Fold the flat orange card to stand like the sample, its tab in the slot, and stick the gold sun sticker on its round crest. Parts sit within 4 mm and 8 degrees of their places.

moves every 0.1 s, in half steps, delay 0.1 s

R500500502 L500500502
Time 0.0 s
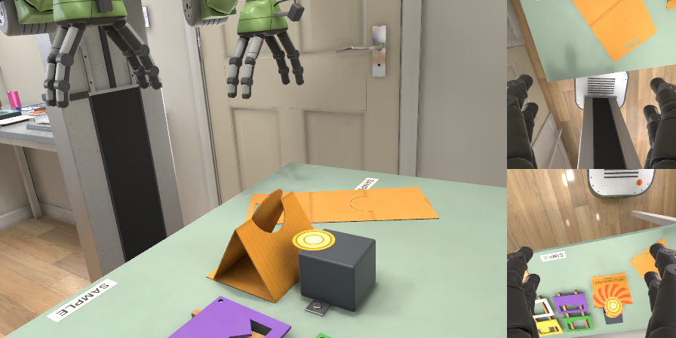C519 R445517407500600500571500571126t518426647i518574647m482574647r482426647e396482460 L505527451500600500429500429126t518574647i518426647m482426647r482574647e474486518

Lt500502499i500498499m500498499r500502499
Lt500510495i500490495m500490495r500510495
Lt500519488i500480489m500480489r500520489
Lt500523483i500476484m500476484r500524484
Lt500518485i500480486m500480486r500520486
hold
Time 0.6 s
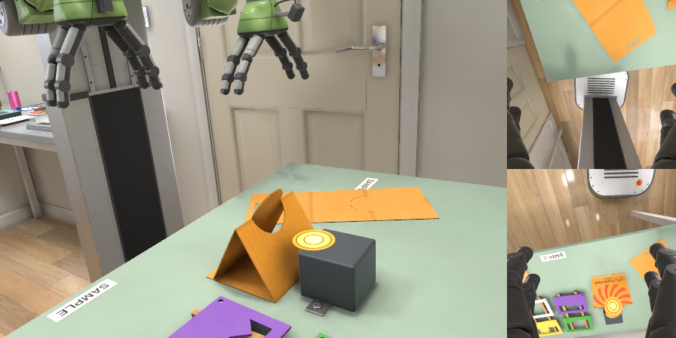C519 R445517407500600500571500571126t518426647i518574647m482574647r482426647e396482460 L506528451500600500429500429126t518595633i518406635m482406635r482594635e474486518

hold
hold
hold
B501497504
B502489514
R498498500 L498498500 B505477528
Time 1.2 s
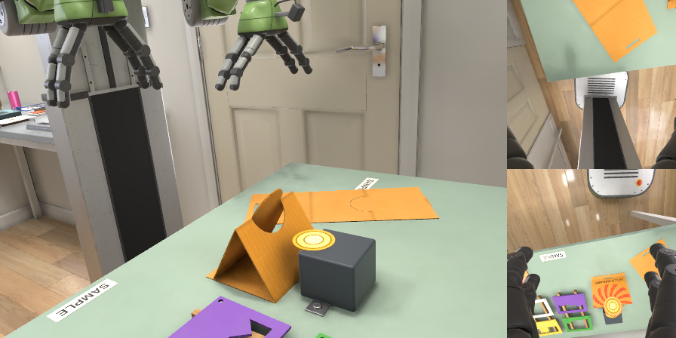C519 R445517407500600500570500571126t518426647i518574647m482574647r482426647e396482459 L506527451500600500430500429126t518601627i518398629m482398629r482602629e474486518

R495500495 B508465541
B511456553
B513448562
B515443569
B517440573
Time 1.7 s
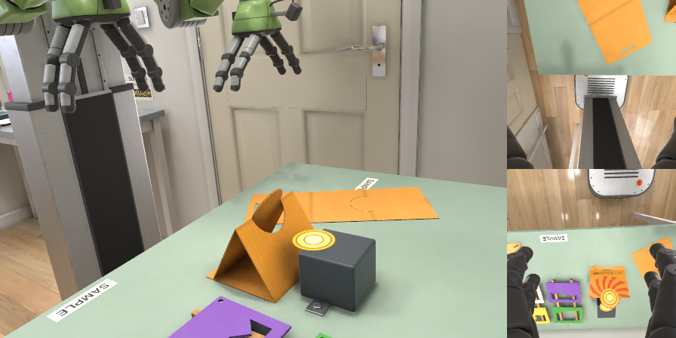C519 R450517393500600500557500582126t518426647i518574647m482574647r482426647e393482440 L502527447500600500443500418126t518601627i518398629m482398629r482602629e462486509

B517441574
B516443571
B514447565
B512453557
B509462546
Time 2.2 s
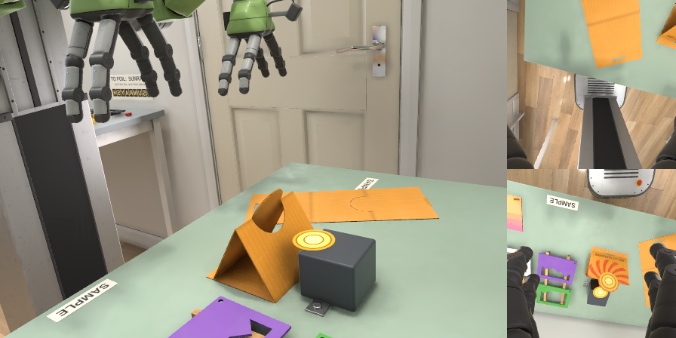C519 R463518376500600500535500594126t518426647i518574647m482574647r482426647e396482406 L500527441500600500465500406126t518601627i518398629m482398629r482602629e445486491

B506473533
B503485519
hold
hold
hold
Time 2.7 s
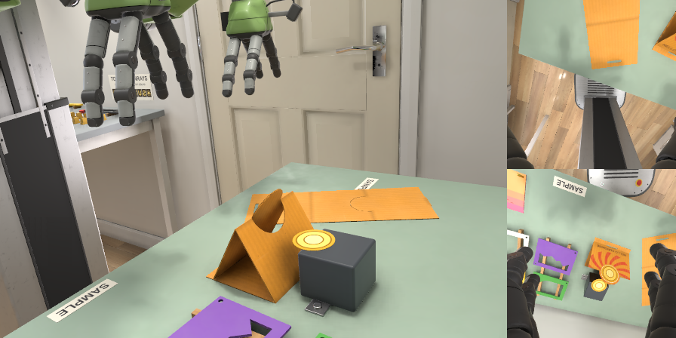C519 R468518371500600500527500596126t518426647i518574647m482574647r482426647e400482393 L500527439500600500473500404126t518601627i518398629m482398629r482602629e439486483

hold
hold
hold
hold
hold
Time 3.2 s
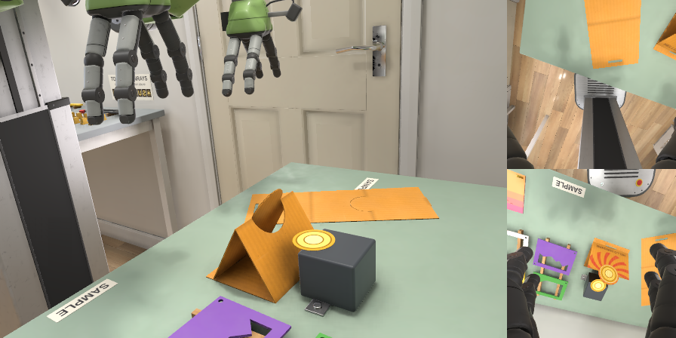C519 R468517372500600500527500596126t518426647i518574647m482574647r482426647e400482394 L500527440500600500473500404126t518601627i518398629m482398629r482602629e440486483

hold
hold
R513502507 L514500503500498498500t500495504i500506503m500506503r500494503
R530508512500498500500 L533500500499498496500t500489509i500512507m500512507r500488507
R557516523500496500500 L563500502499496494500t500488510i500512508m500512508r500488508
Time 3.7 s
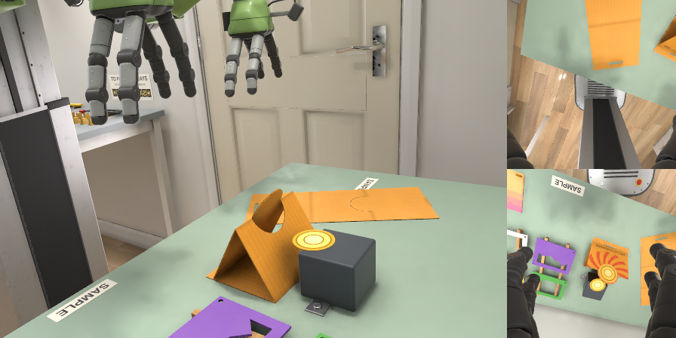C519 R470518373500600500527500596126t518426647i518574647m482574647r482426647e401483393 L502527440501600500474500403126t518599629i518401631m482401631r482599631e440486482

R576524537500494500500 L588500507500494490500t500488509i500513508m500513508r500487508
R588530551500492500500e569522489 L604500518498492487500t500488509i500511508m500511508r500489508e529504485
R586536561500492498500e542510496 L607500529497490485500t500489508i500512508m500512508r500488508e554510484
R578540572500492498500 L602500542497490485500t500489506i500512507m500512507r500488507
R568542580500494498500 L598498553497490485500t500490504i500513505m500513505r500487505
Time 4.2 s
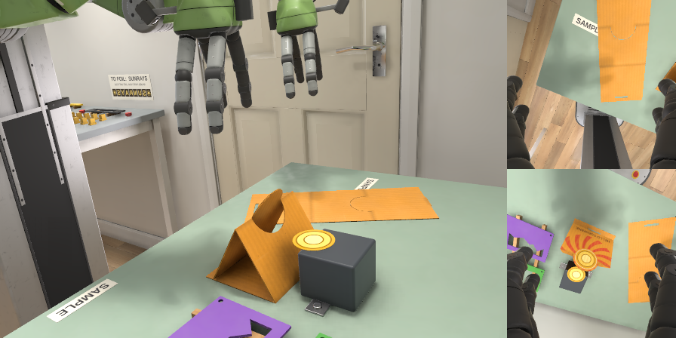C519 R490526383499600500521501598126t518426647i518574647m482574647r482426647e415486390 L526528443509600499480501402126t518580644i518419643m482419643r482581643e452487477

R557546584500494498500e553526512 L587498568497490483500t500491502i500513503m500513503r500487503e526502503
R547554586501494496500 L579500574497490483500i500510501m500510501r500490501
R536558588503492496500 L561500573499492485500t500497500i500511500m500511500r500488500
R527560591503492496500 L543500561498494487500t500497500i500505500m500505500r500495500
R517564591502494498500 L523500539500496492500t500494500i500505500m500505500r500495500
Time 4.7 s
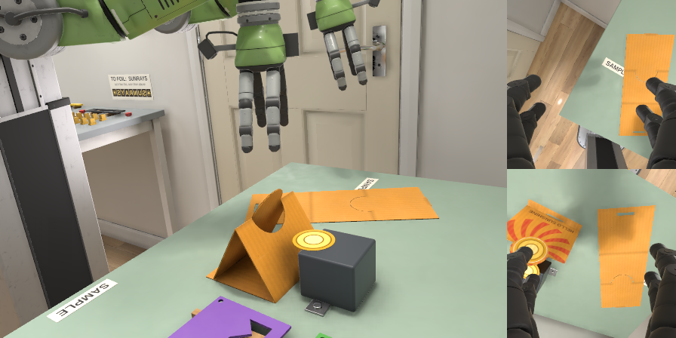C519 R504539405499600499515501599126t518426647i518574647m482574647r482426647e429492393 L547528460521598497488500401116t518569647i518437647m482437647r482562647e461488479

R508564585500494498500 L509498518t500492500i500501500m500501500r500499500
R501554567 L501498504500498498500t500494502i500514502m500514502r500486502
R499540549503496496500 Lt500501500i500502500m500502500r500498500
R497520526 Lt500498500
R496508509 Lt500489500i500512500m500512500r500488500
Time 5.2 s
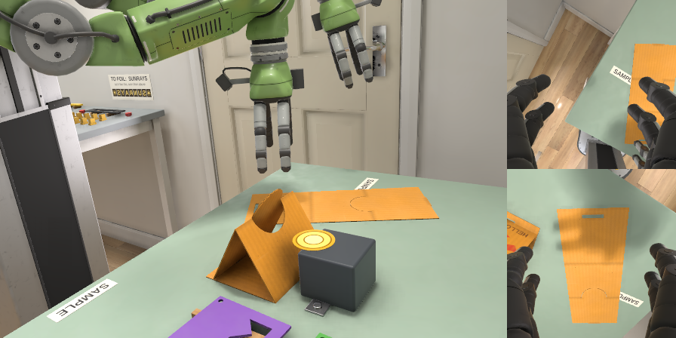C519 R506553423500600499511501599126t518426647i518574647m482574647r482426647e433498399 L549528464524597497490500401102t518562648i518445648m482445647r482555648e462489480

R498500502 Lt500498499i500497499m500497499r500503499
Lt500501499
R498498500500500500500 Lt500504499r500509499
hold
hold
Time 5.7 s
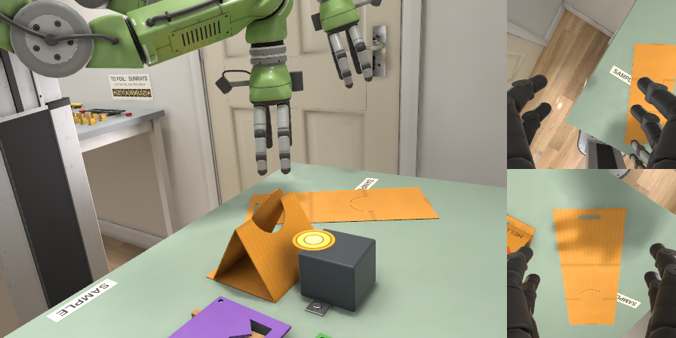C519 R506553423500600500511500599126t518426647i518574647m482574647r482426647e433499399 L549528463524597498490500401101t518559647i518442646m482442646r482558647e462489480

hold
R496498499 L496498499
L494496499
R496498497
hold
L498500500
hold
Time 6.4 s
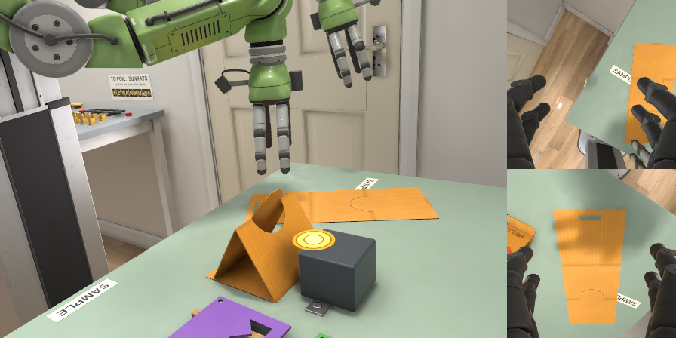C519 R506553423500600500511500599126t518426647i518574647m482574647r482426647e433499399 L549528463524597498490500401102t518559647i518441646m482441646r482559647e461489480

R502502500
R513510498
R531522496
R552536492
R567548490
R573552490
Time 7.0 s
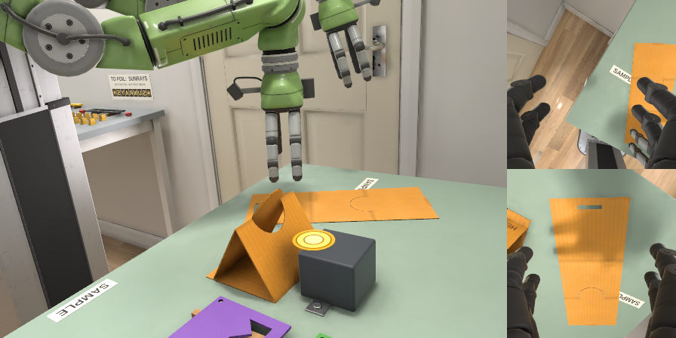C519 R512557422500600500511500599126t518426647i518574647m482574647r482426647e439499400 L549528463524597498490500401102t518559647i518441646m482441646r482559647e461489480

R569552493
R556550493500502498500
R538546495
R521540496
R509532498
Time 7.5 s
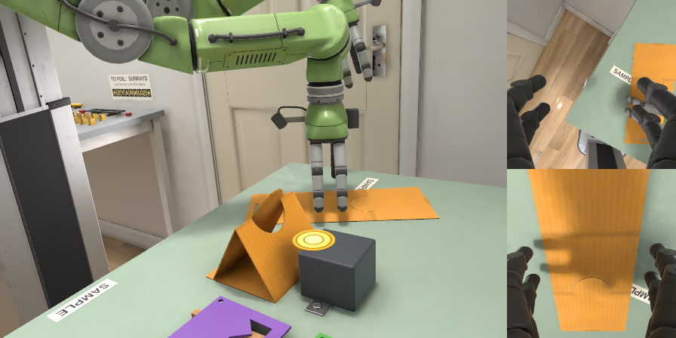C519 R528571420499600500511501599126t518426647i518574647m482574647r482426647e454496402 L549528463524597498490500401102t518559647i518441646m482441646r482559647e461489480

R502524498
R498516500
hold
R496506497e500498500 Le504508499
Re504492501
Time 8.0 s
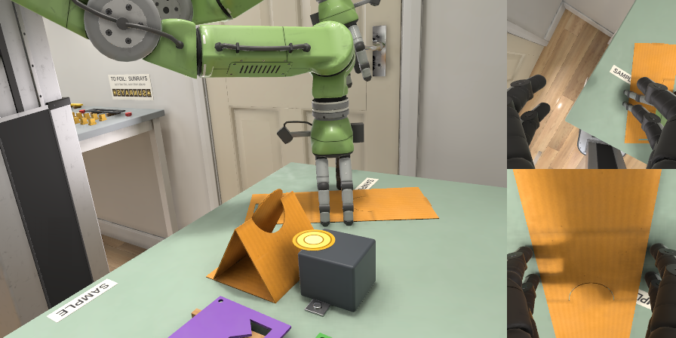C519 R530576420500600500512500599126t518426646i518574647m482574647r482426646e456496402 L549528463524597497490500401102t518559647i518441646m482441646r482559647e461489480

hold
Rt500503500i500497500m500497500r500503500
Rt500509500i500491500m500491500r500509500
Rt500513500i500487500m500487500r500513500
Rt500513501i500486501m500487501r500513501
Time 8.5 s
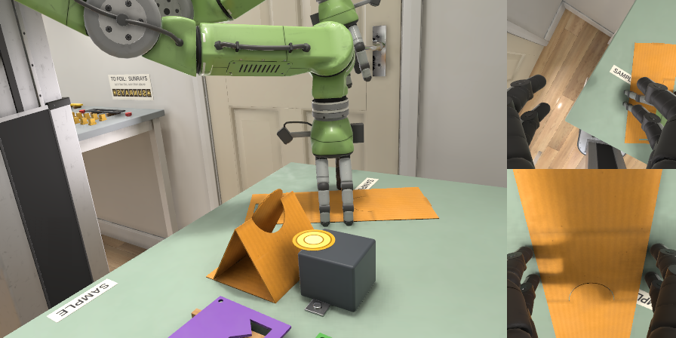C519 R530576420500600500512500599126t519427646i518573646m482573646r482427646e457495402 L549528463524597497490500401102t518559647i518441646m482441646r482559647e462490480

Rt500508501i500497501m500497501r500502501
Rt500506502i500487503m500487503r500512503
Rt500507502i500485503m500485503r500514503
Rt500505502i500486503m500486503r500513502
Rt500506502i500487502m500486502r500513502
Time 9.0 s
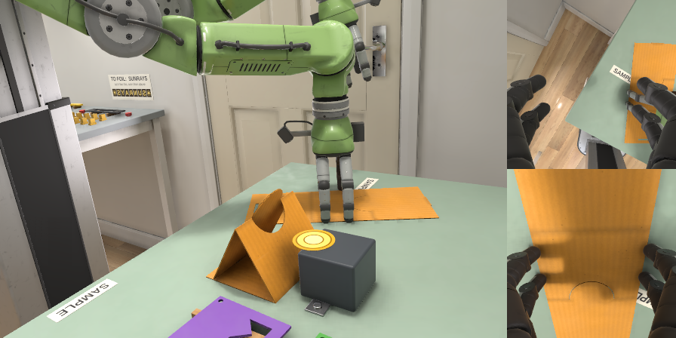C519 R530576420500600500512500599112t519436647i518564646m482564646r482436647e457495402 L549528464524597497490500401102t518559647i518441646m482441646r482559647e462490480

Rt500507502i500488502m500488502r500513502
Rt500507501i500487502m500487502r500515502
Rt500508501i500485502m500485502r500516502
Rt500509501i500484502m500484502r500518502
Rt500510501i500482502m500482502r500520502
Rt500511501i500481501m500481501r500521501
Rt500512501i500479501m500479501r500523501
Rt500513501i500477501m500477501r500524501
Rt500514501i500476501m500476501r500526501
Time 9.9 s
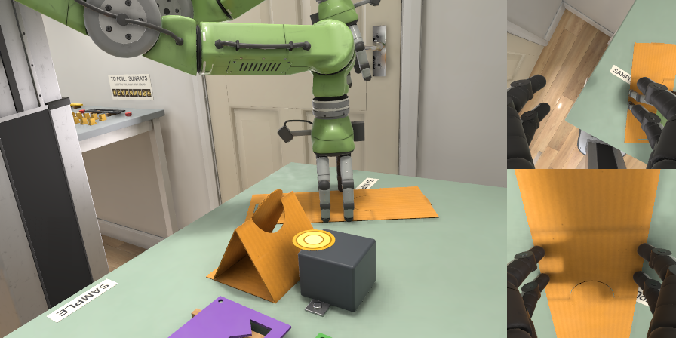C519 R530576420500600500512500599104t519440648i518560647m482560647r482439647e457495402 L549528463524597497490500401102t518559647i518441646m482441646r482559647e462490480

Rt500515501i500474501m500474501r500528501
Rt500516502i500472501m500472501r500529501
Rt500517502i500471501m500471501r500531501
Rt500518502i500469501m500469501r500533501
R494506499498500498500t500520501i500467500m500467500r500534500
R492500498498500491500t500521501i500466500m500466500r500536500
R490494500498500481500t500522501i500464499m500464499r500537499
R488488500497500473500t500523501i500463499m500463499r500539499
R486488499496500469500
R487488502496500467500
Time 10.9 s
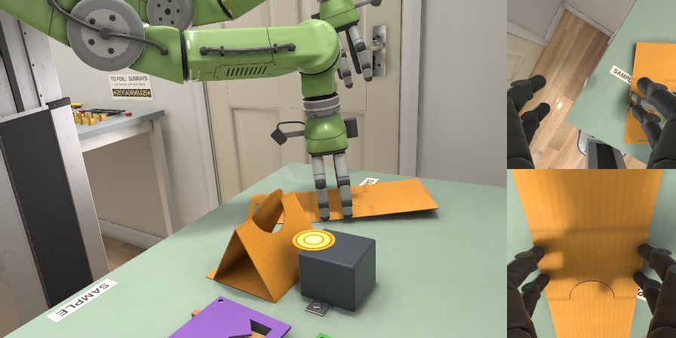C519 R529574420511599499512500599104t519440648i518560647m482560647r482439647e448499401 L549528463524597497490500401102t518559647i518441646m482441646r482559647e462490480

R487488502496500467500 L499498496
R488490500496500467500 L502498490500500498500
R488492500496500467500 L507498473499500494500
R488492500496500469500 L511498453500502492500
R486492499496500467500 L517498434498502487500
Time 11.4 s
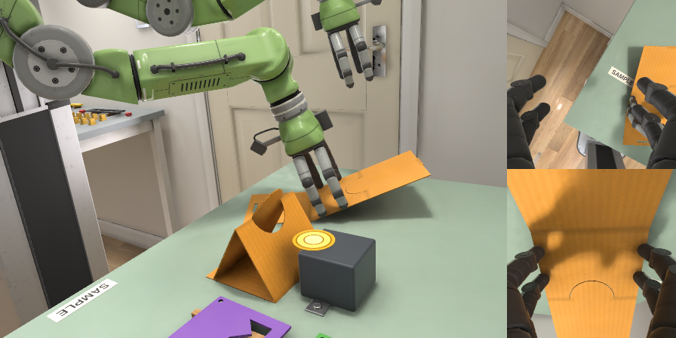C519 R527572420539592495512500599104t519440648i518560647m482560647r482439647e430506398 L550528461526597497490500401102t518559647i518441646m482441646r482559647e462490479

R485494501498498467500 L519498422499502485500
R484496501498500467500 L516502416499502485500
R485494501496500467500 L510506414498500487500
R486494499496500467500 L504510415498500489500
R484498499496500467500 L502512415498500489500
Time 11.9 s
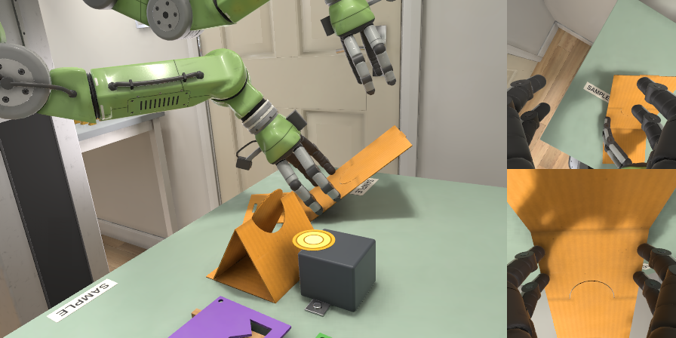C519 R525569421563578492512500599104t519440648i518560647m482560647r482439647e416510394 L554528442536593496489500401102t518559647i518441646m482441646r482559647e464492473

R484498501496500467500 L502514415498500489500
R485498501496500467500 L500514416498500489500
R487498502498500469500 L499510431498502491500
R487500502499498475500 L500506449498502491500
R491498502499498484500 L499504471
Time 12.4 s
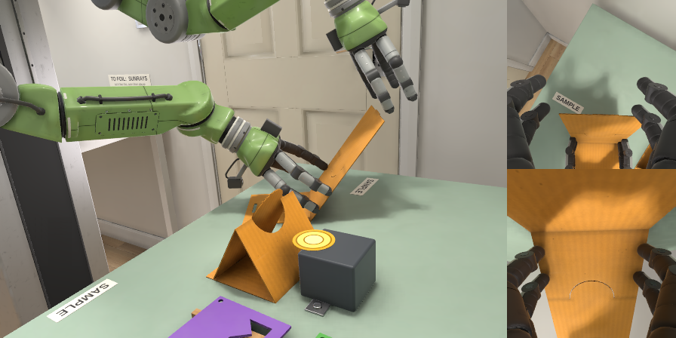C519 R522568421582557490512500599104t519440648i518560647m482560647r482439647e407513389 L555532420543590495489500401102t518559647i518441646m482441646r482559646e465493465

R493500503498500489500
R498498502
hold
R500498500500500500500
hold
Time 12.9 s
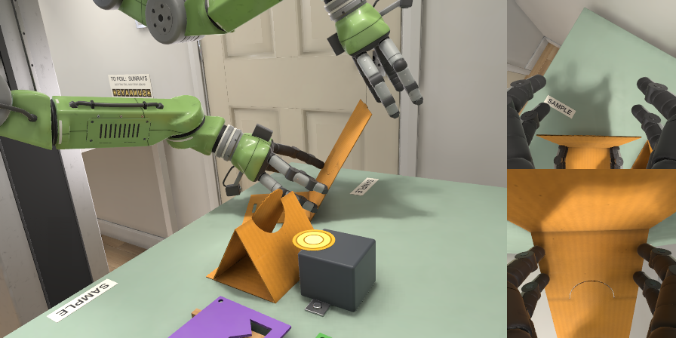C519 R521568421586550490512500599104t519440648i518560647m482560647r482439647e405513388 L555532417545589495488500401102t518559647i518441646m482441646r482559646e465493464

hold
L496504499501500504500
L492512500502500511500
L487526502502500521500
L483536503503498529500
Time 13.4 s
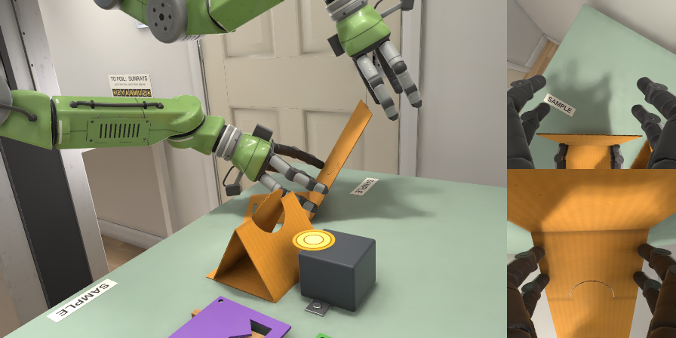C519 R521568421586550490512500599104t519440648i518560647m482560647r482439647e405513388 L554534417542591495488500401102t518559647i518441646m482441646r482559646e466492464

L479538504502500533500
L473530503502500533500
L465512503502500531500
L455492503503500527500
L448484506502500523500
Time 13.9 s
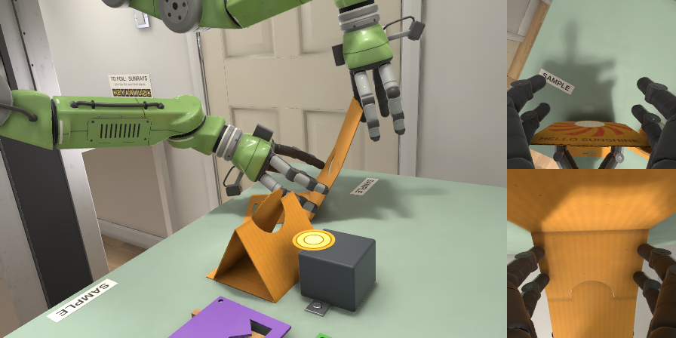C519 R521568421586550490512500599104t519440648i518560647m482560647r482439647e405513388 L548542418516599498489500401102t518559647i518441646m482441646r482559646e473488461

L446486506502500523500
L450492505503500527500
L456500504504500531500
L462510505504500533500
L467514504503500535500
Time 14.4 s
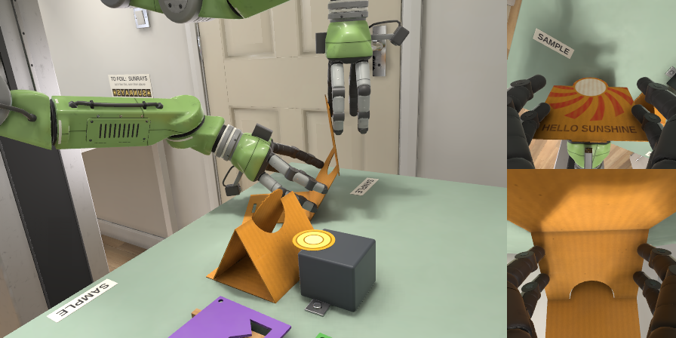C519 R521568421586550490512500599104t519440648i518560647m482560647r482439647e405513388 L535540419494600501488500401102t518559647i518441646m482441646r482559646e474484460

L467520504503500537500
L465524503503500535500
L462532505503500529500
L464534505502500521500t500501500i500499500m500499500r500501500
L471528505t500507500i500493500m500493500r500508500
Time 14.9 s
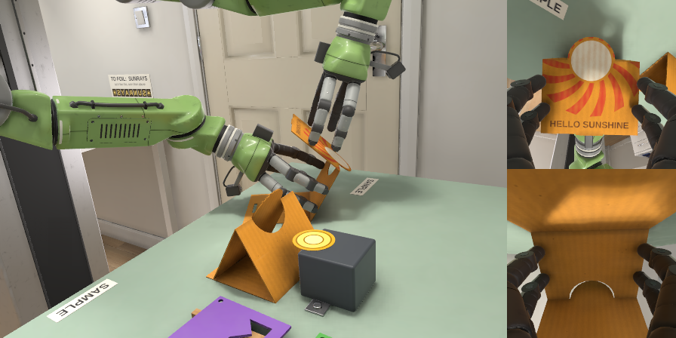C519 R521568421586550490512500599104t519440648i518560647m482560647r482439647e405513388 L526545420464593504488500401102t518559647i518441646m482441646r482559646e482479457

L481518502500500500500t500510500i500488500m500488500r500515499
L489510502t500514500i500484499m500484499r500519498
Lt500517495i500484496m500484496r500516496
Lt500515494r500508496
Lt500508496r500502498
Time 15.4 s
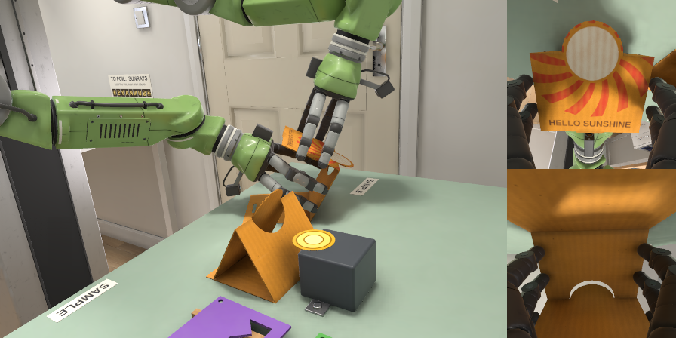C519 R521568421586550490512500599104t519440648i518560647m482560647r482439647e405513388 L521550421461592505489500401126t518575646i518424645m482424645r482579645e481482458

Lt500501499i500498499m500498499
Lt500498501
hold
hold
hold
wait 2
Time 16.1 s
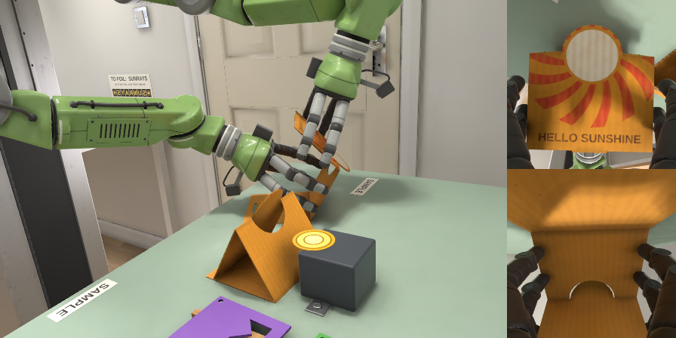C519 R521568421586550490512500599104t519440648i518560647m482560647r482439647e405513388 L522550421461592505488500401126t518581643i518419643m482419643r482581643e481482458

hold
L498504500500500502500t500497502i500503502m500503502r500498501
L500508500499500504500t500492504i500508504m500509504r500493504
L500510500501500504500t500488504i500512504m500507503r500489504
L500508498501500504500t500490502i500512502m500499499r500490503
L498506500i500511501r500503499
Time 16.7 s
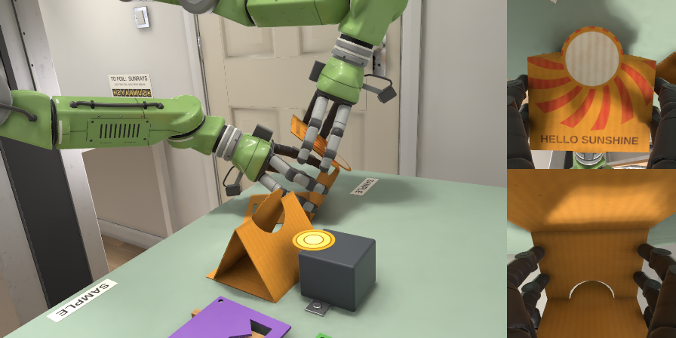C519 R521568421586550490512500599104t519440648i518560647m482560647r482439647e405513388 L522552421459591505488500401126t518572646i518427646m482423645r482574645e482481457

L500502500t500505499i500505502m500503502r500495502
Lt500503500i500512505m500511504r500487504
Lt500496502i500518506m500518506r500476506
Lt500492503i500522506m500518506r500478506
Lr500480505
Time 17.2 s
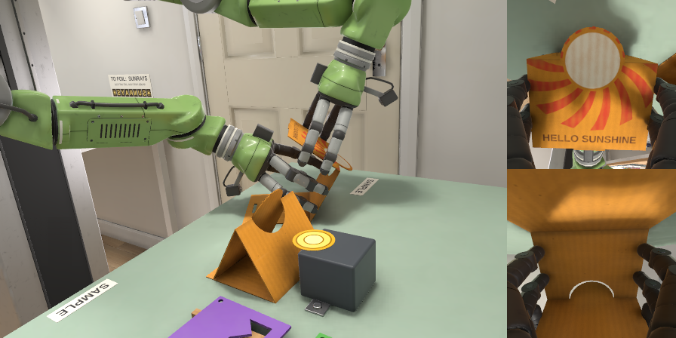C519 R521568421586550490512500599104t519439648i518559647m482559647r482438647e405513388 L522552420458591505489500401126t518572646i518429647m482427646r482570647e483481457

Lt500495502
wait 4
Rt500520501i500467500m500467500r500535500
Rt500507503i500486504m500486504r500517504
Rt500492501i500507502m500507502r500495502 Lm500513504
Rt500487499i500515499m500515499r500488500
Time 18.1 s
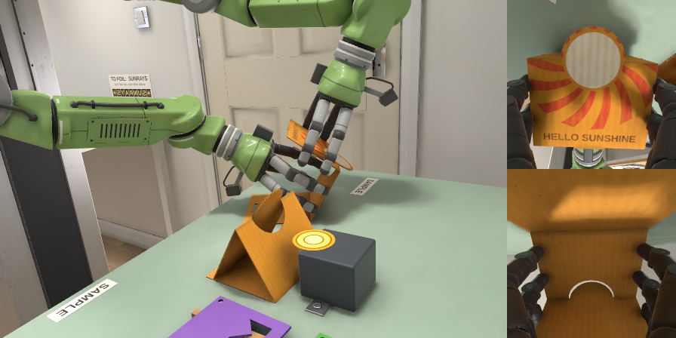C519 R521568421586550490512500599104t519439648i518559649m482559649r482438648e405513388 L522552420458591505489500401126t518572647i518430647m482428646r482570647e483481457

Rt500485497i500518496m500518496r500486498
Rt500491497i500511497m500513496r500487496
Rt500498499i500503499m500504498r500493497
Rr500499499
Ri500499500m500499500r500503500
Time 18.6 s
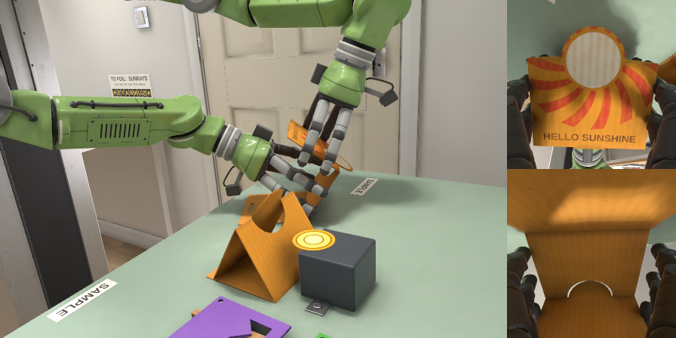C519 R521568421586550490512500599126t519425646i518575647m482575646r482422646e405513388 L522552420458591505488500401126t518572647i518430647m482428646r482570647e483481457

Rr500503501
R489494502t500502501r500502501
R479488502
R458476504500498502500
R436462506
R418452505499496504500i500494500m500493500r500506500 L496500501498502498500
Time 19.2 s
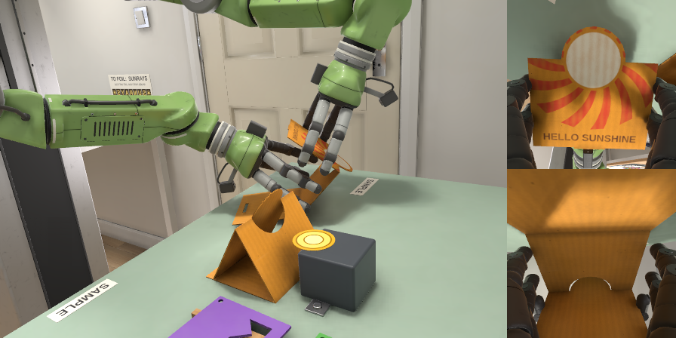C519 R517566421586550490511501599126t519426647i518574647m482575646r482426647e402513386 L522552420458591505488500401126t518572647i518430647m482428646r482570647e483481457

R410446501499494506500i500489500m500488501r500511500 L496500501500502492500
R420446483496490509500t500499500i500488500m500488500r500511500 L494504501499500484500
R440450454495486515500i500489500m500489500r500510500 L494508501497500473500
R457456425492482519500i500489500m500489500r500511500 L491510502496500467500
R469458406492480523500i500489500m500489500r500511500 L489510504495500462500
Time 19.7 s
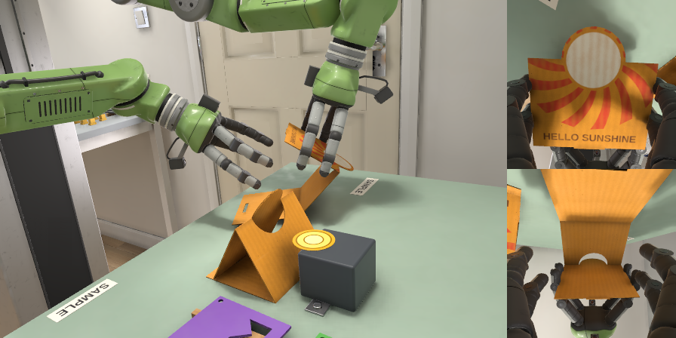C519 R498553418582557495504503600119t519426647i518561647m482561647r482438647e387506373 L522554420468595504488500401126t518572647i518430647m482428646r482570647e477485459

R479464417492482519500i500489500m500489500r500510500 L489508502496500469500
R490474447496486511500i500489500m500489500r500510500 L493506503496500479500
R496486469497490507500i500489500m500489500r500511500 L500504502498500487500
R499490475497492507500i500489500m500488500r500511500 L502506502498500489500
R499492475496494509500i500488500m500488500r500511500 L500506502498500489500
